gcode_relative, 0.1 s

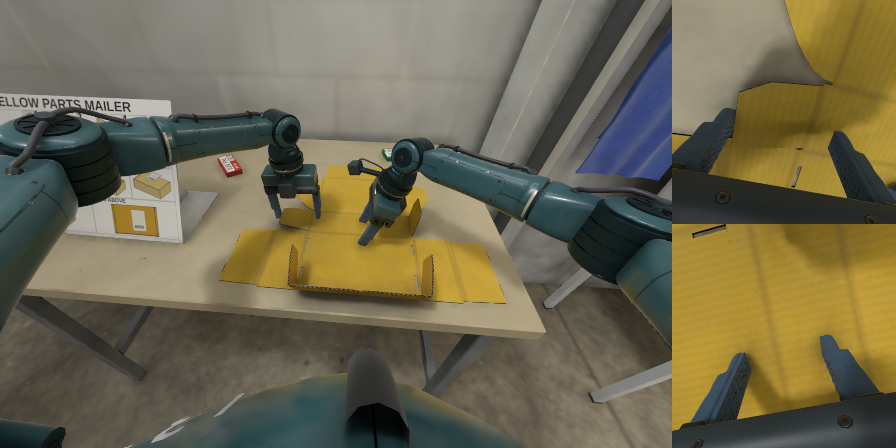R 556 -11 17, 0 36 -93, 100 1 0, 64. L 580 149 33, 1 -6 -100, 1 -100 6, 86. Base. Head 6 44. Camera 109 9 459, 72 7 -69, 10 -99 0

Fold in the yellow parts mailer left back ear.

T2 G91 G1 X0.2 Y-1.8 Z5.8 A-0.9 B-0.1 C-0.4 S85.1
